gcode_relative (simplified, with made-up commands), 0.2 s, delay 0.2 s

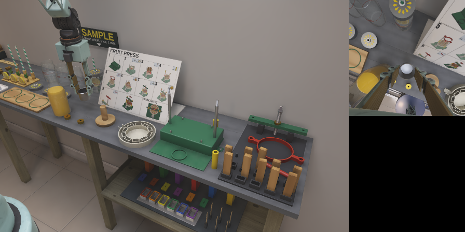R 744 381 115, 1 0 -100, 26 -96 0, 55. Camera -55 -586 737, 72 41 -56, 48 -88 -2

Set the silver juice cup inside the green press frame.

G91 G1 X-6.9 Y-47.4 Z5.2 A0.0 B0.0 C0.0 S53.8
